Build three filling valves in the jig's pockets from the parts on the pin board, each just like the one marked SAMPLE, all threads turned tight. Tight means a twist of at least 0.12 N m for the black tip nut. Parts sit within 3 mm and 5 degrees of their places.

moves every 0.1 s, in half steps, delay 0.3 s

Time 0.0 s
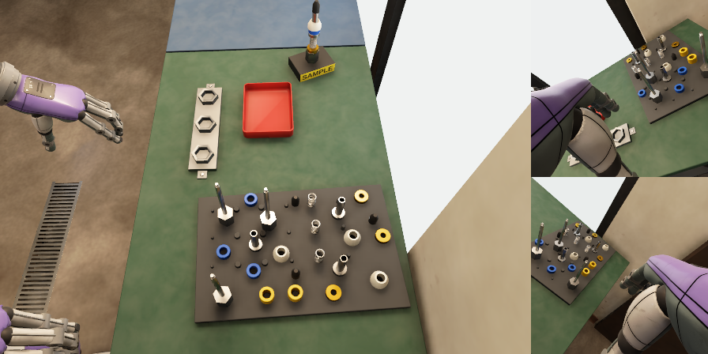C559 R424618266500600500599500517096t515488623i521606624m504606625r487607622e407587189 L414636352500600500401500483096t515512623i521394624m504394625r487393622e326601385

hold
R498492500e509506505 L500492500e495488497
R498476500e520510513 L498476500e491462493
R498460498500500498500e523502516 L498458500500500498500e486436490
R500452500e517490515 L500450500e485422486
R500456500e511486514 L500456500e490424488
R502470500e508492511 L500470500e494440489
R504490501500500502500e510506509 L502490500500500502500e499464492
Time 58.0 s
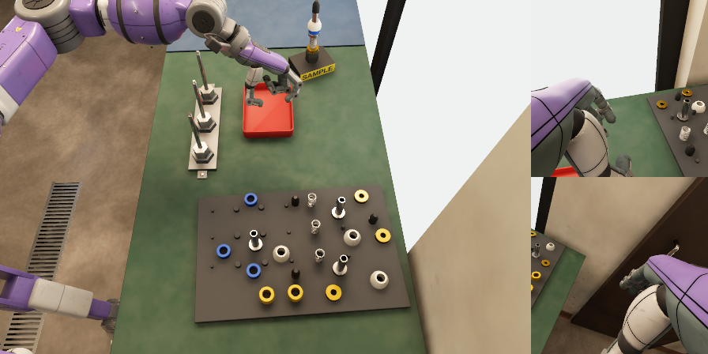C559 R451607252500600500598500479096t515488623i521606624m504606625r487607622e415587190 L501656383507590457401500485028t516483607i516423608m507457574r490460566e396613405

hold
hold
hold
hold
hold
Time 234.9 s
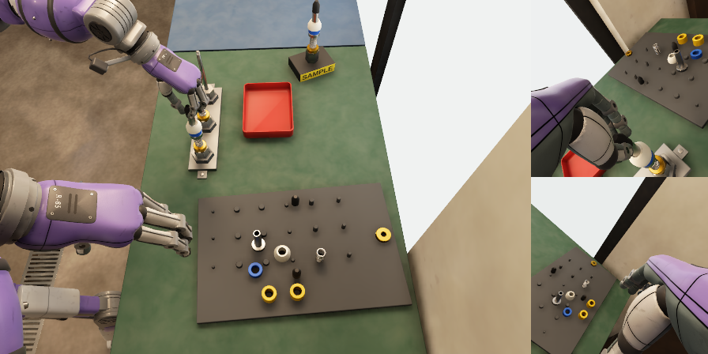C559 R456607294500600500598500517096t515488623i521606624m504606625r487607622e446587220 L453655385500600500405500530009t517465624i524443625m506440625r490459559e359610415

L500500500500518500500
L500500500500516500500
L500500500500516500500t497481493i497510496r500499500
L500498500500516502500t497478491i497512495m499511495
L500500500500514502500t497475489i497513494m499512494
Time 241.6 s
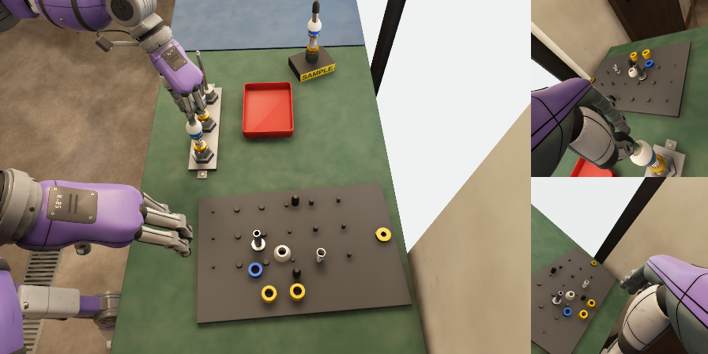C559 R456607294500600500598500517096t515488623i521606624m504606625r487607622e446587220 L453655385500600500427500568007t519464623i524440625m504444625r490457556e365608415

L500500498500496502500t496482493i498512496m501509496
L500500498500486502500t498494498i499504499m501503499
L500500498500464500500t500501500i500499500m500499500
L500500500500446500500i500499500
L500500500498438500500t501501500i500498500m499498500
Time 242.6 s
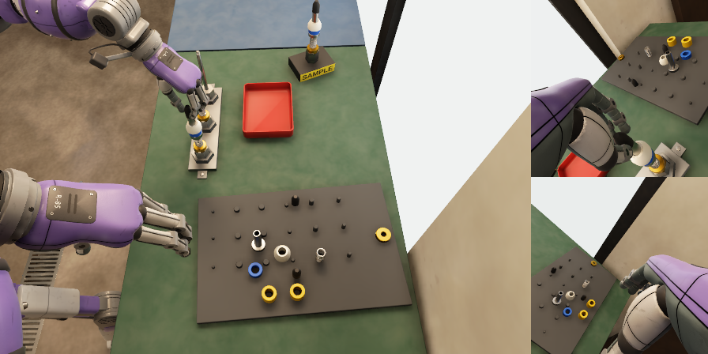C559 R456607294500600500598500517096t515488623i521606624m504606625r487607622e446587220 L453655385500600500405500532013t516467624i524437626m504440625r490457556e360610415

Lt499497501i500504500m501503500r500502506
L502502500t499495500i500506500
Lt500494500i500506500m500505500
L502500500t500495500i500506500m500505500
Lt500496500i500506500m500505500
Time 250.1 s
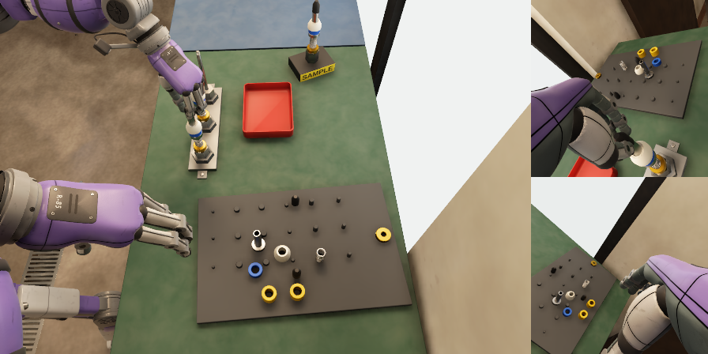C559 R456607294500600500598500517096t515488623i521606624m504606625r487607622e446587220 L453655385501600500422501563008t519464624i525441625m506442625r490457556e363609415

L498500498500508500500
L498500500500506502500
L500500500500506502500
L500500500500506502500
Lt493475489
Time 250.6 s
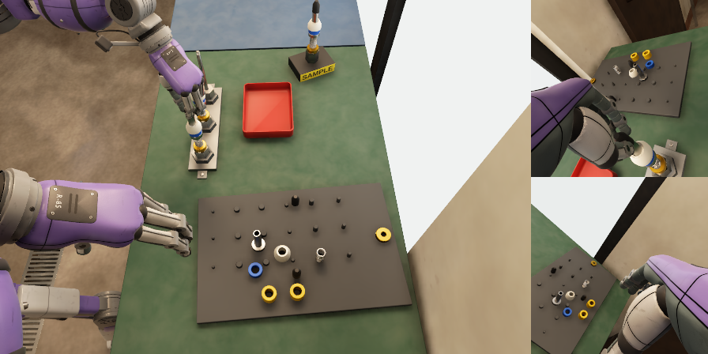C559 R456607294500600500598500517096t515488623i521606624m504606625r487607622e446587220 L453655385501600500427500568008t519464624i524441625m506442625r490457556e364609415

hold
hold
L498500500500496500500t495487495i498508497m500506497
L500500500498486500500t501500500i500500501m500501500
L500500500498466500500t500501500i500499500m500499500
L500500500500448500500t500501500i500498500m500498500
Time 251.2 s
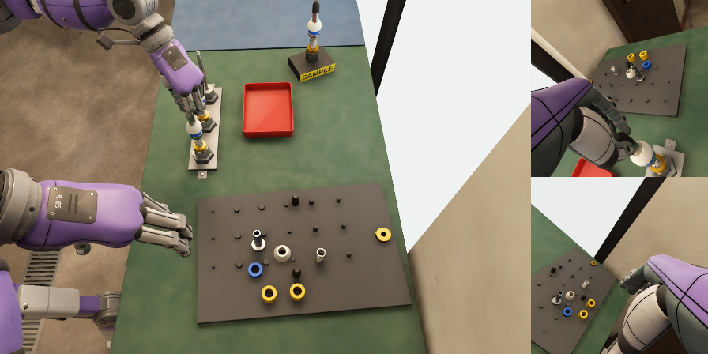C559 R456607294500600500598500517096t515488623i521606624m504606625r487607622e446587220 L453655385500600500429500570008t519464624i524441625m506442625r490457556e365609415

L498500498500448500500t500501499i500498499m500498499
L500500498500460500500t500502500i500498500m500497500
L502498500500480500500t499506500i500495500m500495500r500501504
L502498502500492500500t498505501i499496500m500494500r500501505
L500500500t497504501m501497500r500501505
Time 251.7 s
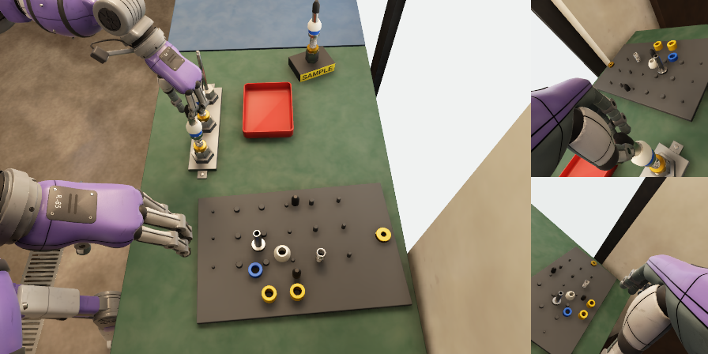C559 R456607294500600500598500517096t515488623i521606624m504606625r487607622e446587220 L453655385500600500410500544013t518467624i525438625m506439625r490457556e360610415

Lr500501505
Lt498496500i500503500m500502500r500502505
Lt499493500i500505500m500505500
hold
Lt500495500i500505500m500505500
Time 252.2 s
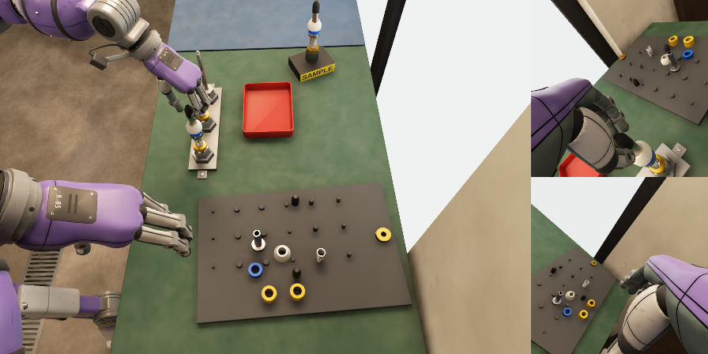C559 R456607294500600500598500517096t515488623i521606624m504606625r487607622e446587220 L453655385500600500406500535024t516473625i524434625m506433625r490458562e360610415

Li500505500m500505500
Lt500498499i500501500m500501500
Lt501493498i499502499m500502499
Lt501487496i499504498m500504498r500500497
Lt502484495i499507498m499506497
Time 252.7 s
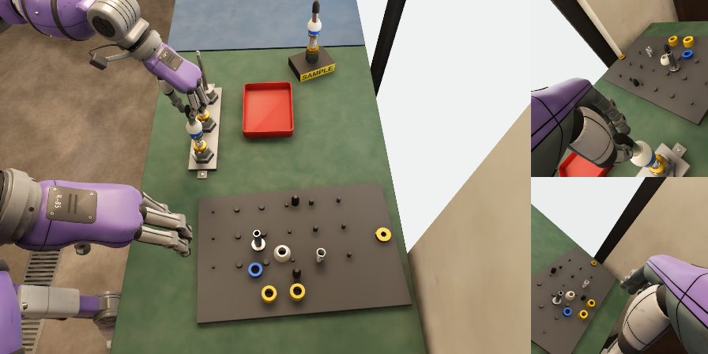C559 R456607294500600500598500517096t515488623i521606624m504606625r487607622e446587220 L453655385500600500406500535012t515467625i524440626m506439626r490460566e360610415

L500500500500494500500i499507498r500500497
L500500500500488500500m500507497r500500497
L500500498500484500500i498508497
L500498500500482500500r500499497
L500498500500484500500
L500500500500486500500r500499497
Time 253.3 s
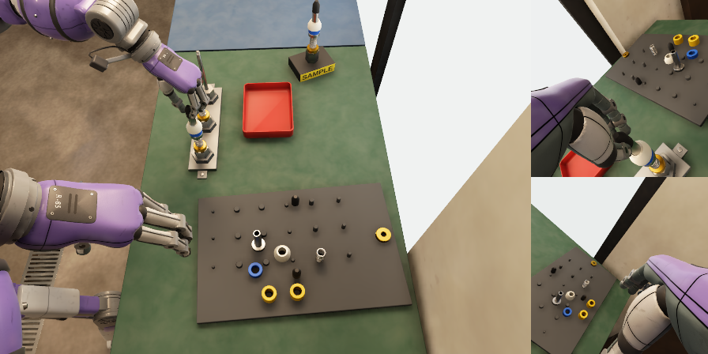C559 R456607294500600500598500517096t515488623i521606624m504606625r487607622e446587220 L453655385500600500405500530009t515464624i524440626m506440625r490460561e360611415

L500500500500490500500
hold
L500500500500500500500r500499498
hold
Lt502489496i499506498m499505498r500499499
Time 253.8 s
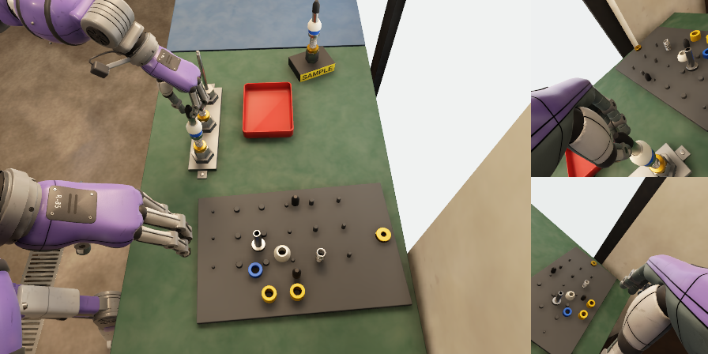C559 R456607293500600500598500517096t515488623i521606624m504606625r487607622e446587220 L453655385500600500402500518010t514464624i524440625m507440625r490459557e359611415

Lt501496499i500502499m500502499r500500501
Lt500501500i500499500m500499500r500501501
L500498500500498500500t500501500i500499500r500501501
L500496500t500502500i499498500m500498500
L500488500500500500500t500502500i500498500m500497500
L500478500500502500500t500507500i500494500m500494500r500500502
L500466498t500508500i500493500m500494500r500501505
L500460500t501506500i500496500r500501506
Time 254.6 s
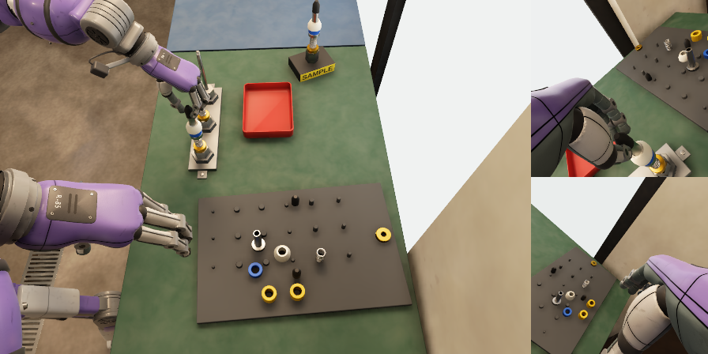C559 R456607294500600500598500517096t515488623i521606624m504606625r487607622e446587220 L453655385500600500402500518014t514467625i524438625m506438625r490459557e359611415

L500466500r500501506
L500474500
L500486500r500500503
L500494500
hold
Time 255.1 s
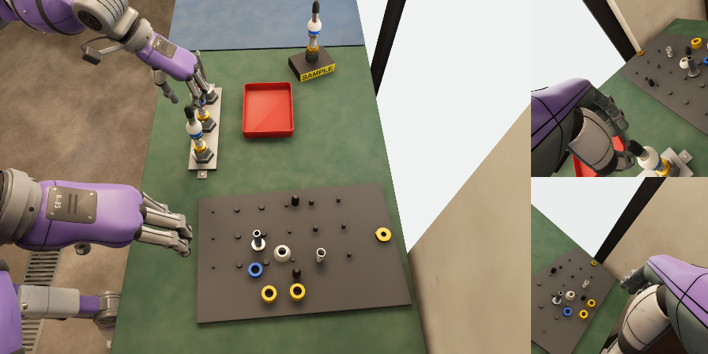C559 R456607293500600500598500517096t515488623i521606624m504606625r487607622e446587220 L453647385500600500402500519028t515475625i524432625m506432625r490460563e360609415

hold
B500500499
B500500492
B500500478
B500500462
B500500448
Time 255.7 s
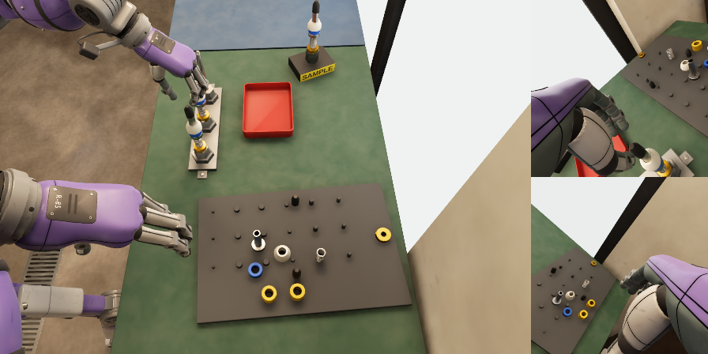C559 R456607293500600500598500517096t515488623i521606624m504606625r487607622e446587220 L453645385500600500402500519028t515475625i524432625m506431625r490460566e360609415

B500500438
B500500431
B500500426
B500500426
B500500433
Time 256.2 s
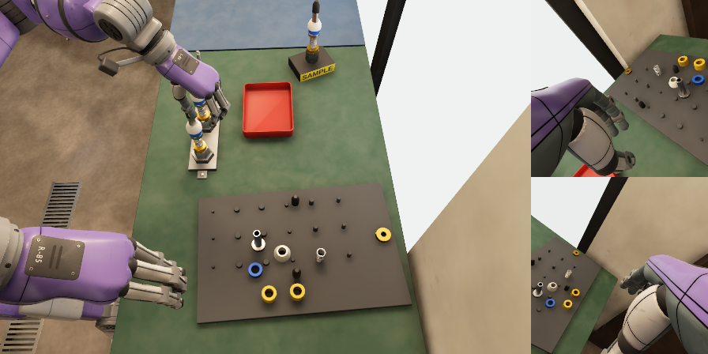C559 R456607278500600500600500503096t515488623i521606624m504606625r487607622e435587207 L466645369500600500406500533028t515475625i524432625m506431625r490460566e379609413

B500500440
B500500450
B500500465
B500500481
hold
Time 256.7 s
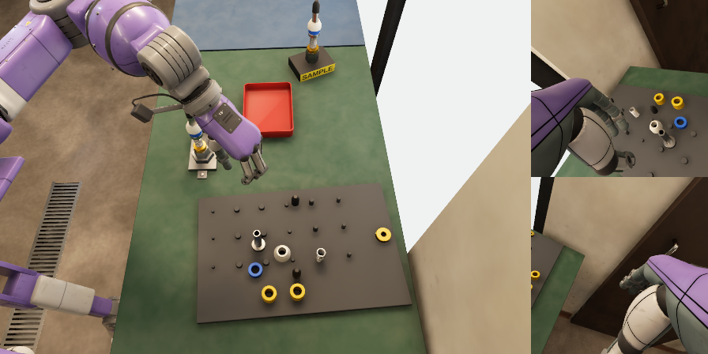C559 R451607252500600500597500478096t515488623i521606624m504606625r487607622e412587189 L483645338500600500417500556028t515475625i524432625m506431625r490460566e410609402

hold
hold
hold
hold
Lt500501500i499498500m500501500
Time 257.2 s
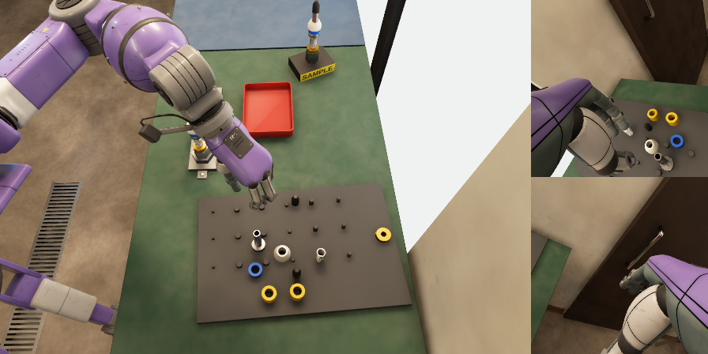C559 R448607246500600500596500471096t515488623i521606624m504606625r487607622e405587185 L486645329500600500421500561028t515475625i524432625m506431625r490460566e417609398

Lt499509501i498489502m499508496
Lt500522502i497476502m499521478
Lt500531499i494470499m499522462
Lt500528497i493475496m498514462
Lm501505473
Li498494498m501502490
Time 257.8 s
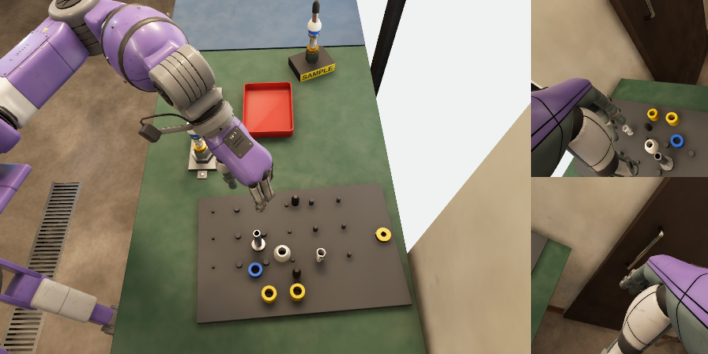C559 R448607246500600500596500471096t515488623i521606624m504606625r487607622e406587185 L486645329500600500421500561044t515490627i522414628m507448611r490460566e417609398

Lt501503499i499498499m501501494
hold
Lt500495501i499504501m500499497
L514502502498494500500t500489502i499513502
L533506503496484503500t500485501i500518497
